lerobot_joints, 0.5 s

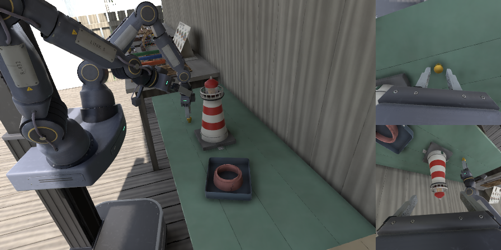R joints -14 15 11 130 -39 -4 10, 425 7 334, 53 58 -61, -74 67 0, 110. L joints 10 48 -15 102 -18 24 -10, 443 331 53, 1 0 -100, 11 99 0, 40. Torso joints 534. Base. Camera 504 -783 661, -5 85 -52, 99 0 -10
{"right_j1.pos": -13.8, "right_j2.pos": 15.0, "right_j3.pos": 11.4, "right_j4.pos": 129.7, "right_j5.pos": -39.4, "right_j6.pos": -4.0, "right_j7.pos": 9.8, "right_grip.pos": 100, "left_j1.pos": 10.4, "left_j2.pos": 48.5, "left_j3.pos": -15.2, "left_j4.pos": 101.8, "left_j5.pos": -18.1, "left_j6.pos": 24.4, "left_j7.pos": -10.0, "left_grip.pos": 36, "t1.pos": 534.5, "forward.pos": 0.0, "left.pos": 0.0, "turn_left.pos": 0.0}

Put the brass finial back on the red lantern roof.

{"right_j1.pos": -13.8, "right_j2.pos": 15.0, "right_j3.pos": 11.4, "right_j4.pos": 129.7, "right_j5.pos": -39.3, "right_j6.pos": -4.0, "right_j7.pos": 9.8, "right_grip.pos": 100, "left_j1.pos": 12.0, "left_j2.pos": 53.5, "left_j3.pos": -15.1, "left_j4.pos": 99.7, "left_j5.pos": -18.1, "left_j6.pos": 21.4, "left_j7.pos": -10.0, "left_grip.pos": 33, "t1.pos": 534.5, "forward.pos": 0.0, "left.pos": 0.0, "turn_left.pos": 0.0}
